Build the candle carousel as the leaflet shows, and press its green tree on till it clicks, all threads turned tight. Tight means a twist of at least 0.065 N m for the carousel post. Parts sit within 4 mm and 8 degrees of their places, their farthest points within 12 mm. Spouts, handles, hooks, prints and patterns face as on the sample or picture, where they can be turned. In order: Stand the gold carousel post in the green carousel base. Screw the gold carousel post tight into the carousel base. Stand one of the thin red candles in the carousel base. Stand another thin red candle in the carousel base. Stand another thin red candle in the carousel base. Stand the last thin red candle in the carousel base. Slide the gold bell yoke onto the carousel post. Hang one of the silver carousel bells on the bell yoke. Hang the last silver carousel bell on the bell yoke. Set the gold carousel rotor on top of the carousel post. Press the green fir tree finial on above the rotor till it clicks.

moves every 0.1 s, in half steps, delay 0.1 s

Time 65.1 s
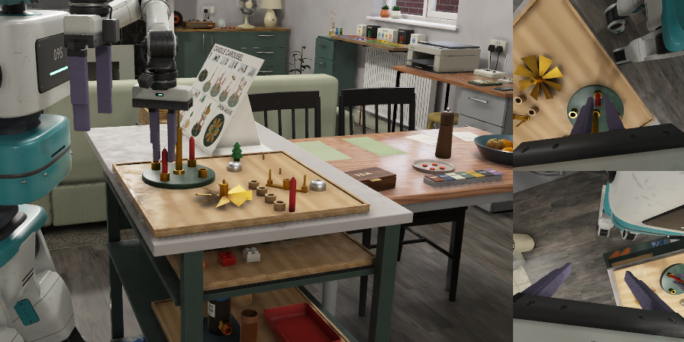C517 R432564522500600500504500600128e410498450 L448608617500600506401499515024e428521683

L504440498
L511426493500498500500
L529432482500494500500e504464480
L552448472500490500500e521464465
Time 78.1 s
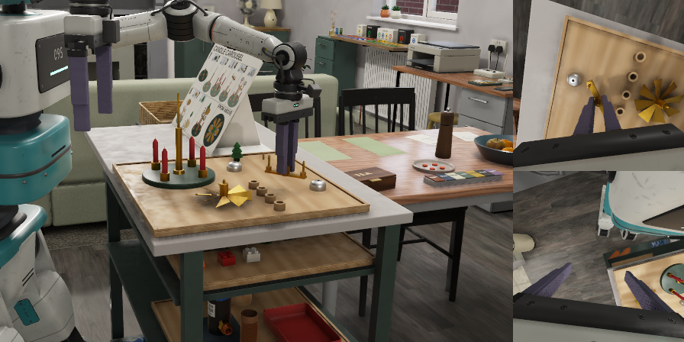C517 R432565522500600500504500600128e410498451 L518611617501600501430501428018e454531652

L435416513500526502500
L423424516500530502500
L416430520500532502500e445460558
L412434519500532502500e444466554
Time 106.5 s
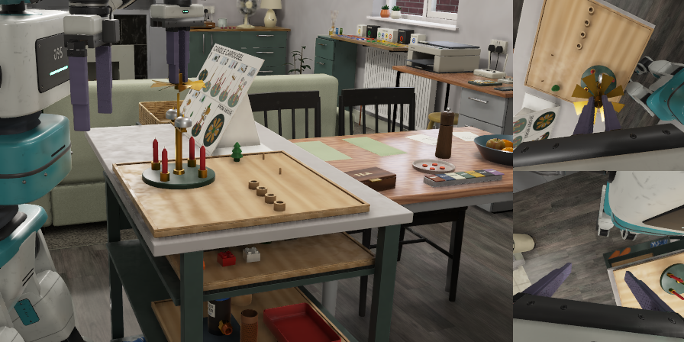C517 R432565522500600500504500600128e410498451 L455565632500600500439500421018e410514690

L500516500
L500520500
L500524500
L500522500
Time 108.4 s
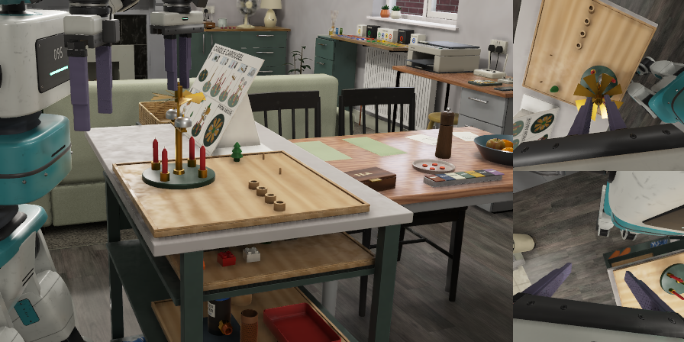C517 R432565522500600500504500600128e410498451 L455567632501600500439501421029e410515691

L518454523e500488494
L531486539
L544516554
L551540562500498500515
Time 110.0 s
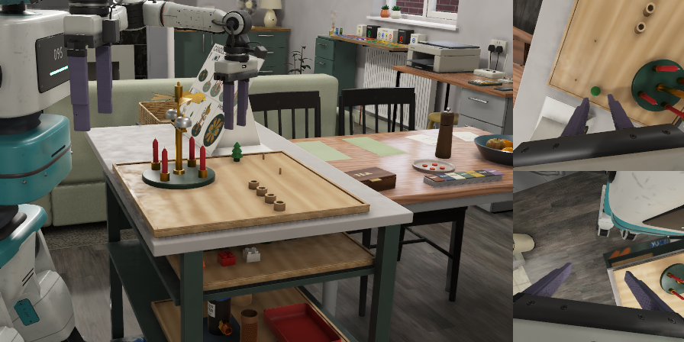C517 R432565522500600500504500600128e410498450 L488601671500600500442500418044e416530693

L504518502
L500510500
hold
hold
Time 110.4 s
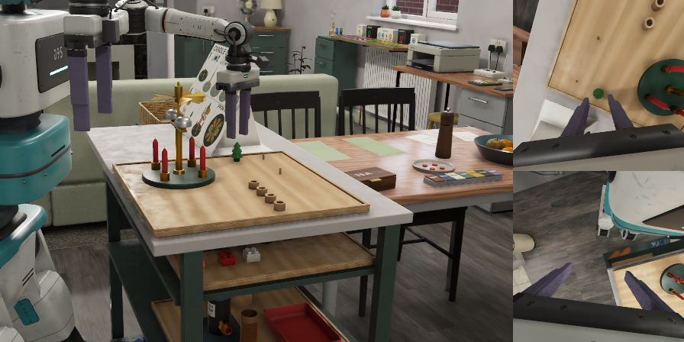C517 R432565522500600500504500600128e410498450 L489607672500600500442500418044e417532693

hold
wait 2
L502512500
L502528502498500500500
L500544502
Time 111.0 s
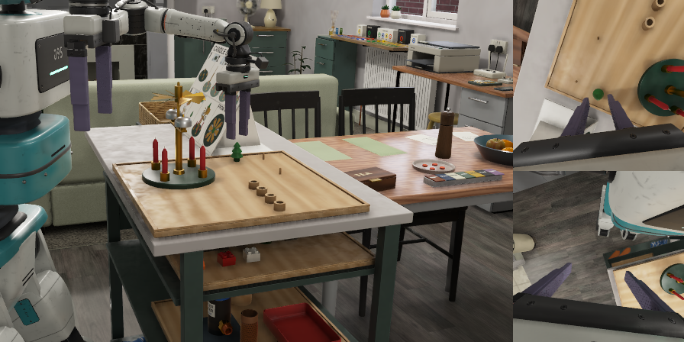C517 R432565522500600500504500600128e410498451 L489608672500600500442500418044e417533693

L500554500
L500550500
L500538500
L500526500500500500500
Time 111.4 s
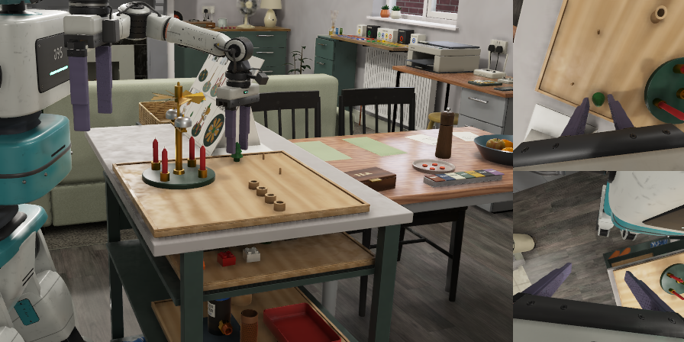C517 R432565522500600500504500600128e410498451 L489618672500600499442500418044e418535693

L500518500
L500510500
hold
hold
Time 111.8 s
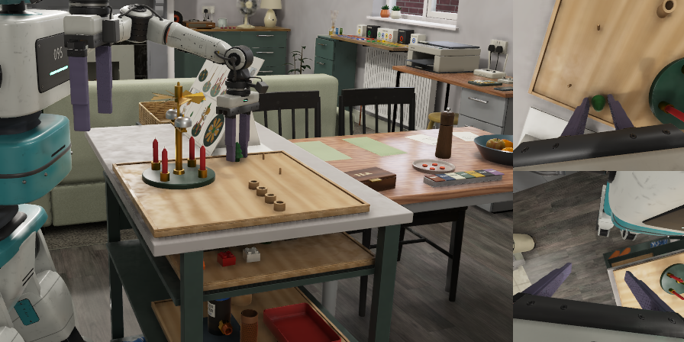C517 R432565522500600500504500600128e410498451 L489622672500600499442500418044e419537693

L500498500500500500460
L500500500500500500460
L500500500500500500460
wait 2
L500500500500500500490
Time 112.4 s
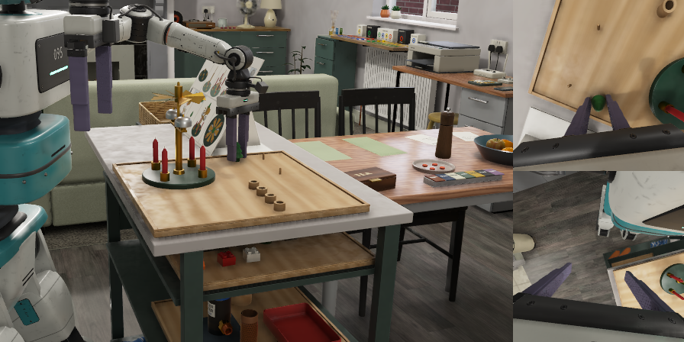C517 R432565522500600500504500600128e410498450 L489622672500600500442500418033e419537693

L500500500500500500490
L500500500500500500490
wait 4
L500482500
L498460498
L493436489e486476503
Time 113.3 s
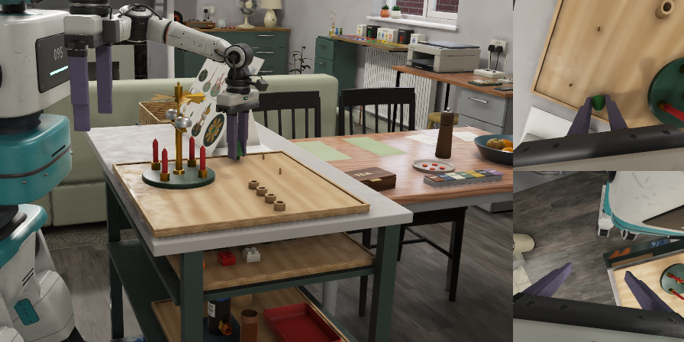C517 R432565522500600500504500600128e410498451 L489620672500600500442500418031e418536693

L483418481
L476408472
L471406466500502502500
L467408461500504502500
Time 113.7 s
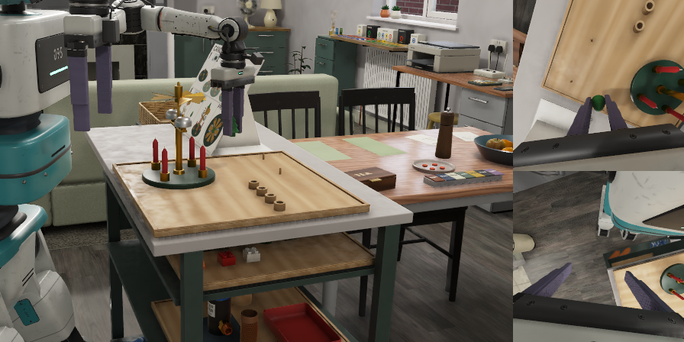C517 R432565522500600500504500600128e410498451 L485601668501600500442500418031e414532694

L465410459
L463412455500502502500
L462414451
L458418449500502502500e497466492
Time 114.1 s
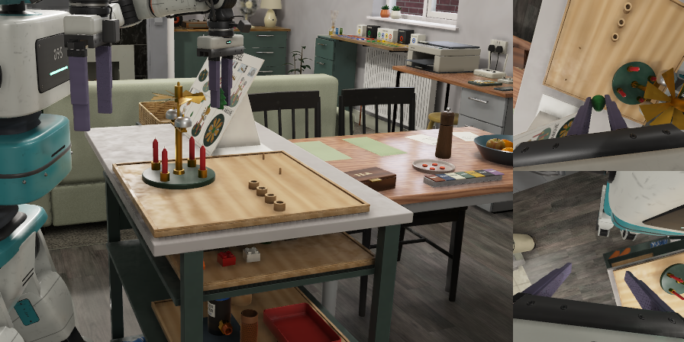C517 R432565522500600500504500600128e410498451 L477582658501600500441500420031e412528694

L454422444
L450428440498504500500
L449436436
L447450434500502502500
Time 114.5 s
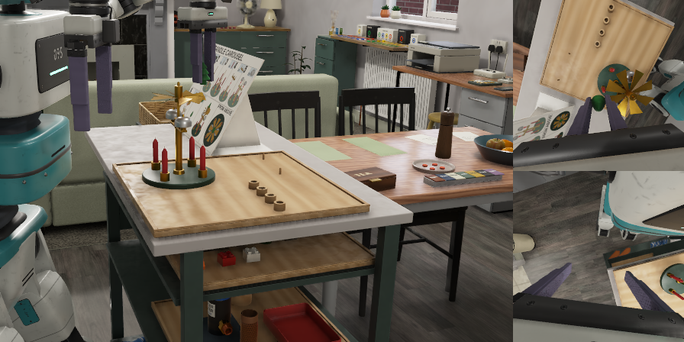C517 R432565522500600500504500600128e410498451 L466565646501600499439500421031e411521693

L447466434
L458484449
L471498466e496486496
L485506481
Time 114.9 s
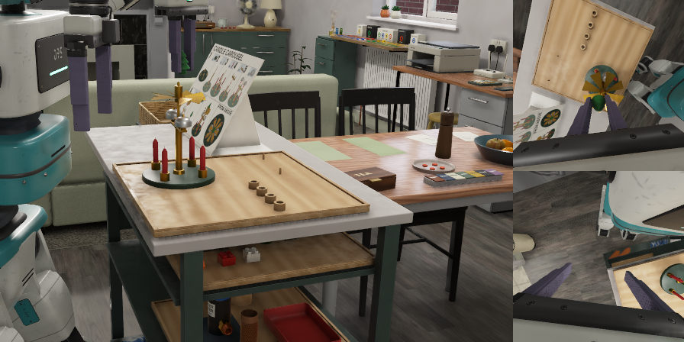C517 R432565522500600500504500600128e410498451 L456559634501600500438501421031e412515690

L495508490
hold
hold
hold
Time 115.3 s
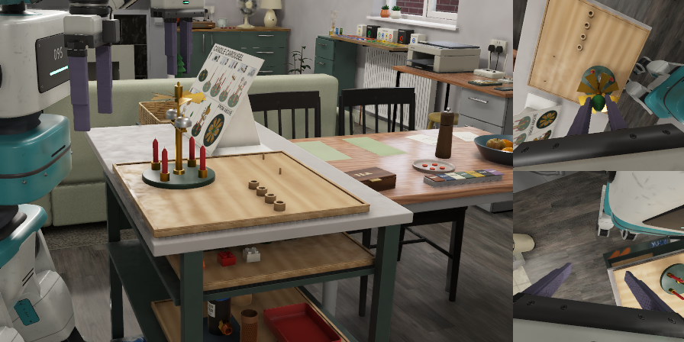C517 R432565522500600500504500600128e410498451 L455560632500600500438500421031e412514690

hold
L500500500
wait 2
L500508500
L500516500
L500520500
L500518500
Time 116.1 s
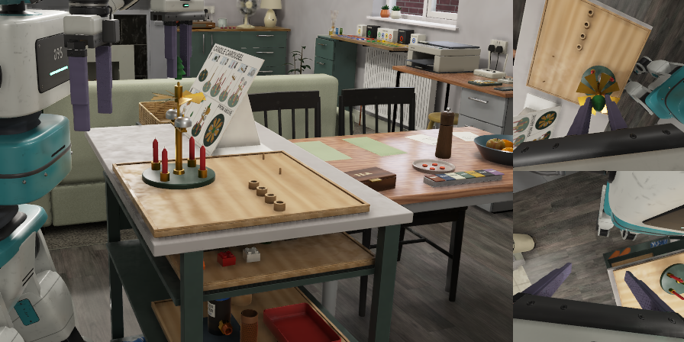C517 R432565522500600500504500600128e410498450 L455562632500600500438500421031e412515690

L500518500
L500516500
L500514500
L500518500
